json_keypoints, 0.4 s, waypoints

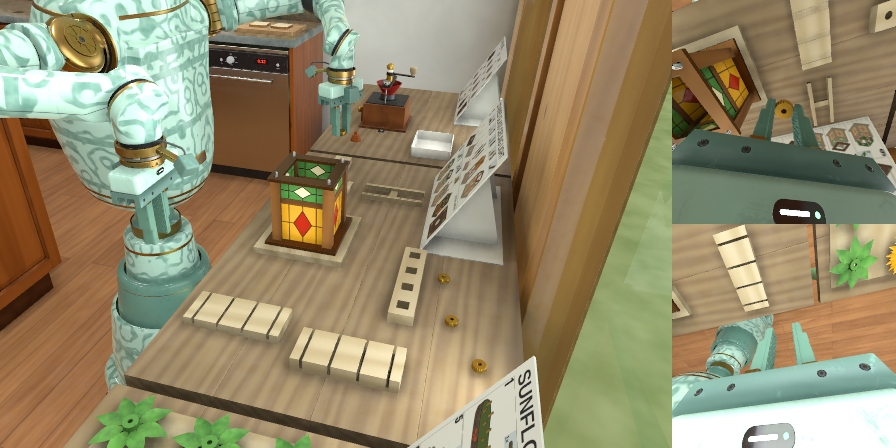R 299 -405 1043, 0 1 -100, 0 -100 -1, 24. L 442 192 1019, 3 1 -100, 48 87 2, 24. Base. Camera 736 -993 1468, -21 83 -51, 97 26 3
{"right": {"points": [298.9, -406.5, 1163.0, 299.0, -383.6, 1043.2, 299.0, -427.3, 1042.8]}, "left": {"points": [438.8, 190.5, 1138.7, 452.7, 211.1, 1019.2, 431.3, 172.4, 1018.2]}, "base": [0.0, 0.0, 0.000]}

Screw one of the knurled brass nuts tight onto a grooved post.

{"right": {"points": [298.7, -406.7, 1163.0, 298.9, -383.7, 1043.3, 298.8, -427.4, 1042.8]}, "left": {"points": [390.1, 55.1, 1173.0, 395.6, 65.6, 1053.2, 390.2, 44.9, 1053.0]}}
